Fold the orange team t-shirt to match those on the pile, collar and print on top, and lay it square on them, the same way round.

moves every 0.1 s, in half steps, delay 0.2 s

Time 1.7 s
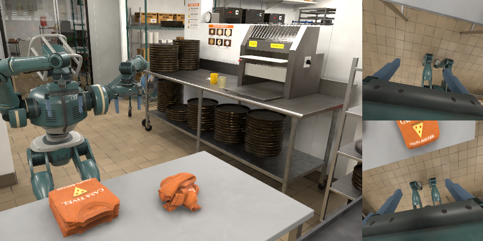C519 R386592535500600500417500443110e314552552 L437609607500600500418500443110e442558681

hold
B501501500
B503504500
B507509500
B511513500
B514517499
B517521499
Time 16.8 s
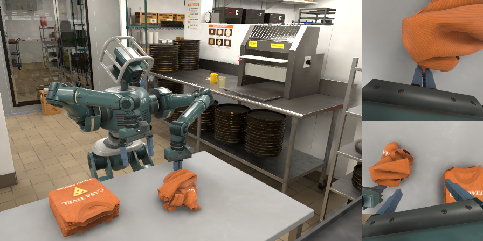C519 R465623495516598486432500426110e386569524 L502657533501600497410500456005e533588601

R467494497495506496500 L509430495494500498500e495464514
R467494497496506495500 L510430493494498498500
R467496500496504495500 L514426488491498495500
R468496503495502496500 L519418482485500493500
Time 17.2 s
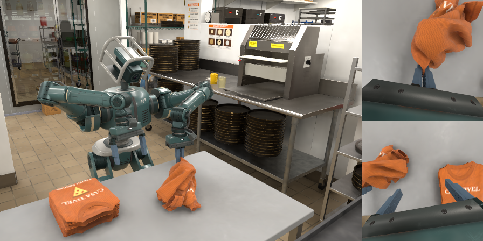C519 R458621495518597482429500429110e377568525 L504642532503600492410500456005e532580604

R469496504495500496500 L520412480482500491500
R471494505494500495500 L520414480482500491500e489462517
R469496504495500494500 L520414477482500491500e485460516
R469496504495500494500 L521414479483500492500
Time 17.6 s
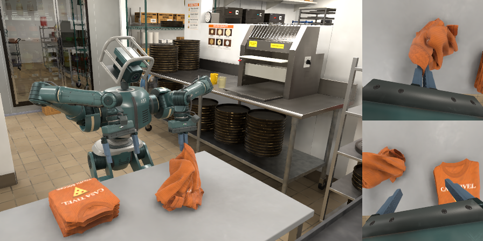C519 R452620495521595478428500430110e368569526 L508624529508598482410499455005e531574608

R468496506495500496500 L520414480483500492500
R468494506495500496500 L520414480482498491500
R469494504495500494500 L521412479482498491500
R469496504495500494500 L521412479483500489500e480472507
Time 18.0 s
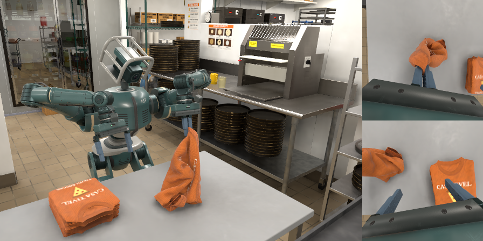C519 R445619496525593474428500430110e359571528 L512606524514594470410499456005e529567611

R471496505495500496500 L520414480483500489500e478472506
R472496506495500496500 L517420481483500492500e479478504
R482498504 L511448489488500496500
R493500500498500499500 L504482495
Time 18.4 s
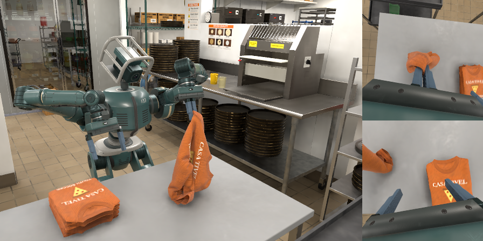C519 R438618497529591471428500430110e350574530 L517587520521588458411500455005e525561612

L501498498
hold
hold
hold
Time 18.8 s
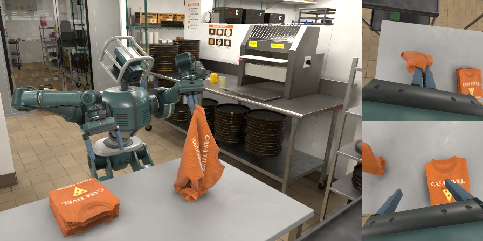C519 R437618497530591470428500430110e347576531 L518583519522587455410499455005e523560612

hold
hold
hold
hold
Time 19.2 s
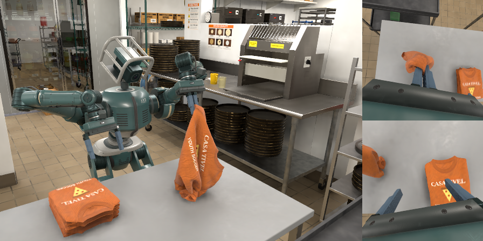C519 R437618497530591470428500430110e347576531 L518583519522587455410499455005e523560612

hold
hold
hold
hold
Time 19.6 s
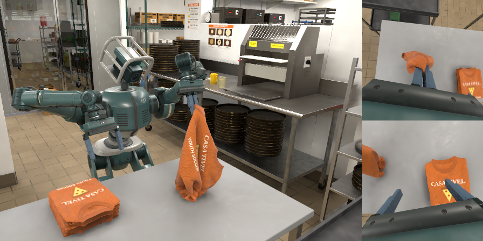C519 R437618497530591470428500430110e347576531 L518583519522587455410499455005e523560612

hold
hold
hold
hold
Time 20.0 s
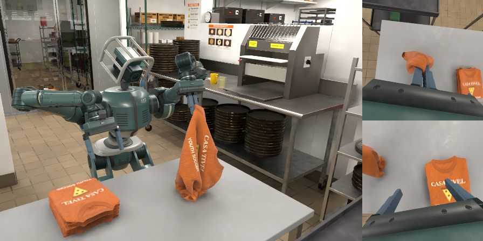C519 R437618497530591470428500430110e347576531 L518583519522587455410499455005e523560612

hold
R500496500 L500496500
R500486500e500492497 L500486500e500484500
R500474500e500478497 L500474500e500470500
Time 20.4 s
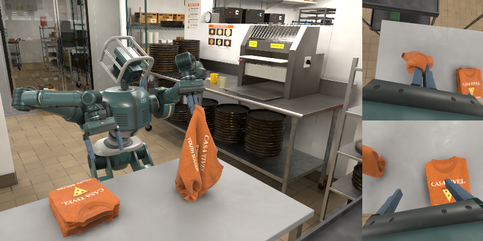C519 R437618497530591470428500430110e347576531 L518583519522587455410499455005e523560612

R499464502e498464499 L500462500e500460500
R500456503e500458500 L500456500e498458499
R502446501e502454501 L500446500e497456498
R500448500e502454501 L499448502e497456498
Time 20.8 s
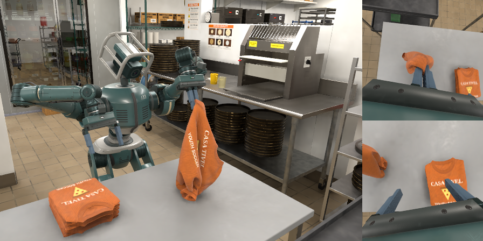C519 R437612498530591470428500430110e347572531 L518576519522587455410499455005e523555612

R500456500e500458500 L500454500e498458499
R498460499e500460500 L500458500e500458500
R498460499e500460500 L500462500e502458501
R500460500e500460500 L500460500e502458501
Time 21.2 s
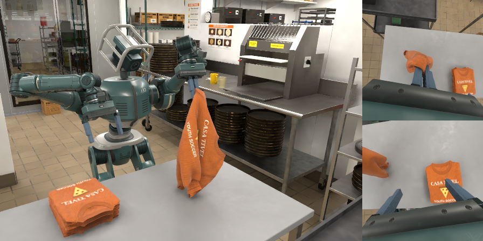C519 R437601498530591470428500430110e348562531 L518566519522587455410499455005e522545612

R500458500e500458500 L500458500e500458500
R500460500e500458500 L500458500e500458500
R500460500e500458500 L500458500e500458500
R500458500e500458500 L500458500e500458500
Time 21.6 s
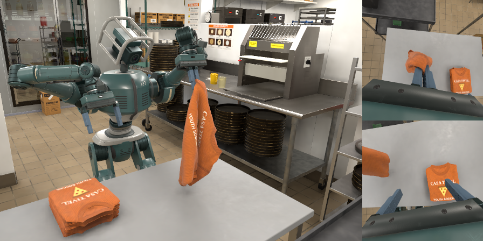C519 R437592498530591470428500430110e348553531 L518557519522587455410499455005e522536612

R500458500e500458500 L500458500e500458500
R500458500e500458500 L500458500e500458500
R500460500e500458500 L500460500e500458500
R500460500e500460500 L500460500e500460500
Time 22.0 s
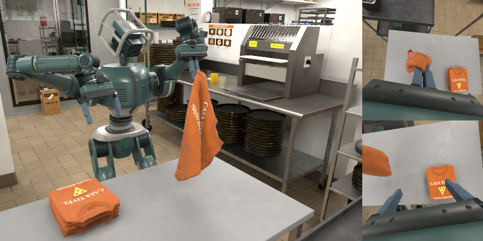C519 R437583498530591470428500430110e348544531 L518548519522587455410499455005e522527612

R500460500e500460500 L500460500e500460500
R500460500e500460500 L500460500e500460500
R500460500e500460500 L500460500e500460500
R500466500e498462499 L500466500e503462500
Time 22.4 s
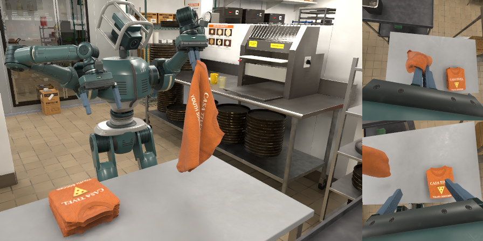C519 R437575498529591470428500430110e348536531 L518539519522587455410499455005e522519612

R500476500e498466499 L500476500e506466502
R500490500 L500488500e506480502
hold
R500500500
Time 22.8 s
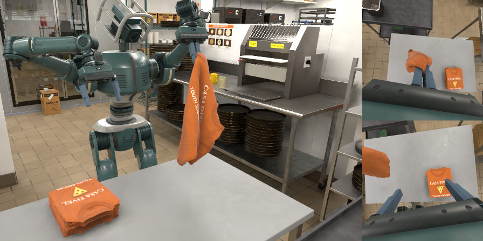C519 R437568497530591470428500430110e347527531 L518533519522587455410499455005e523510612

hold
hold
hold
hold
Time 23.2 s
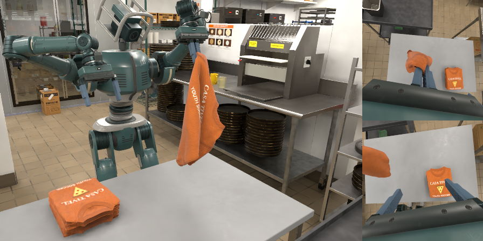C519 R437568497530591470428500430110e347527531 L518533519522587455410499455005e523510612

hold
hold
hold
hold
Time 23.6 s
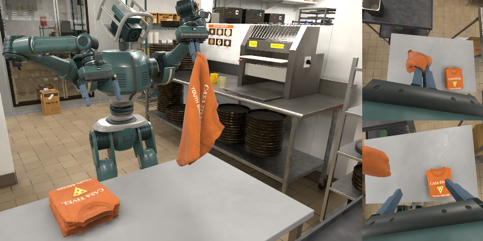C519 R437568497530591470428500430110e347527531 L518533519522587455410499455005e523510612

hold
hold
hold
hold
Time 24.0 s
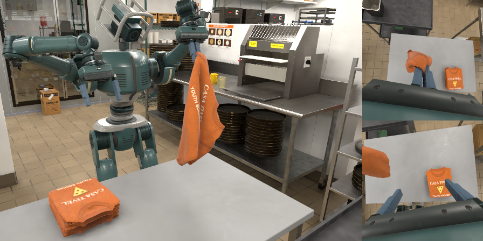C519 R437568497530591470428500430110e347527531 L518533519522587455410499455005e523510612

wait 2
R504502501501500498500
R514508505504500495500
R525516510506498492500
R536522515511498489500
R549528522515500484500
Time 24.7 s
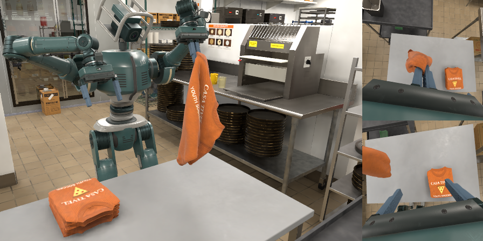C519 R438569498531590471428502430110e348527530 L517533519522587455410499455005e523510612

R559534528520500480500
R567540534523500477500
R574542542528502474500
R578544550533504470500
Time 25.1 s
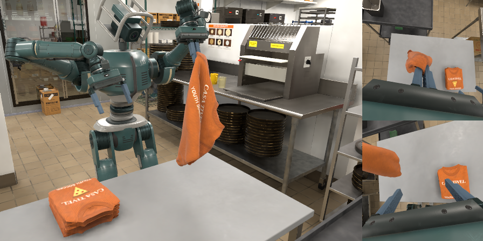C519 R448575502541589481430517431110e352529527 L517533519522587455410499455005e523510612

R582544554540506468500
R585542560544510466500
R585538563550514465500
R583534566552516465500
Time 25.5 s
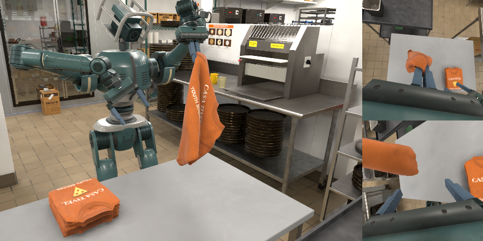C519 R465584513558581500435547441110e358535522 L517533519522587455410499455005e523510612

R579530561558520464500
R573526556562524465500e529574479
R566522549566528467500e531580483
R559520541569532470500
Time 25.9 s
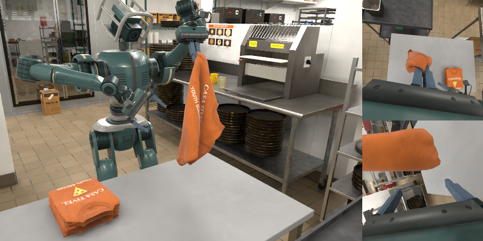C519 R482592526578560520446580473110e366545516 L518533519522587455410499455005e523510612

R551520529570536471500
R541522516571538474500
R529528505570540478500
R521534496569542480500
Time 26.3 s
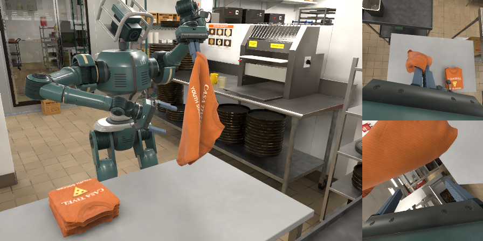C519 R495597535593529522465590528110e372561514 L518533519522587455410499455005e523510612

R511540489565542482500
R501548486562542485500
R492554481557542488500
R485556481553542490500
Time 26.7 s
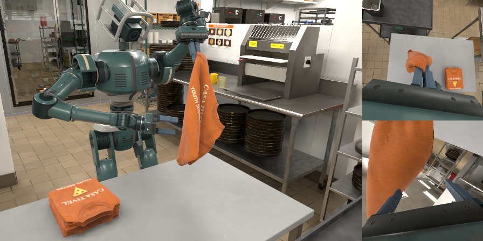C519 R500604534600508501494566575110e375580516 L518533519522587455410499455005e523510612

R478558483549540492500
R474558488544536496500
R471558488537534498500
R472552491531530499500
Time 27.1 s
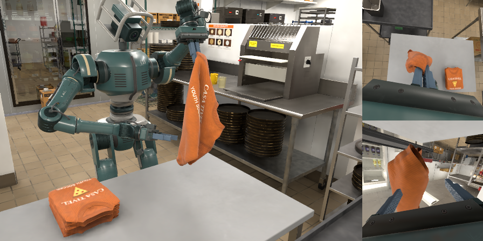C519 R497616530596506474524530592110e375594522 L518533519522587455410499455005e523510612

R475544493527526498500
R480536497521520499500
R484526498514514501500
R488516499509508502500
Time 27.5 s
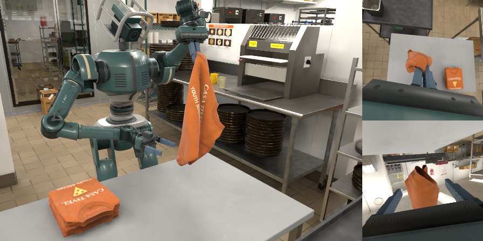C519 R491627528588513455544506589110e374603527 L518533519522587455410499455005e523510612

R494508501504504501500
hold
hold
R520504490500508500493
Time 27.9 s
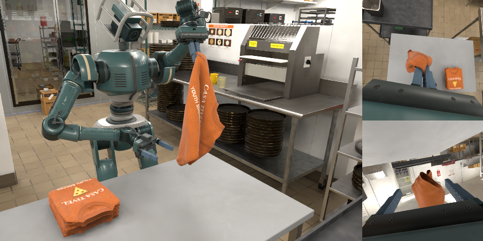C519 R489631528585518450551500586110e374605529 L518533519522587455410499455005e523510612

R537510481498516499487
R544512476498520499500
R541512476500520500493
R543514477500520500500
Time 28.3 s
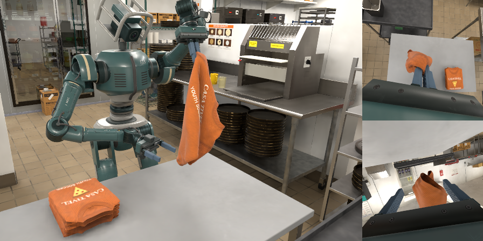C519 R493632526582517445556500583097e379608530 L517533519522587455410499455005e523510612

R543512477499520502495
R538508474
R533504470500504500495
R533500467
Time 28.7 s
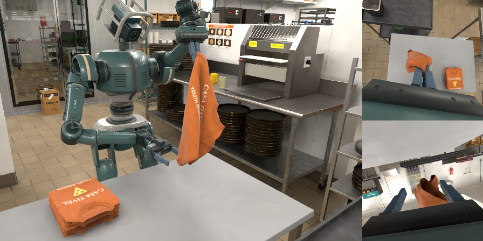C519 R502635521573517433568500574085e392612534 L517533519522587455410499455005e523510612

R530500470
R519500482
hold
hold
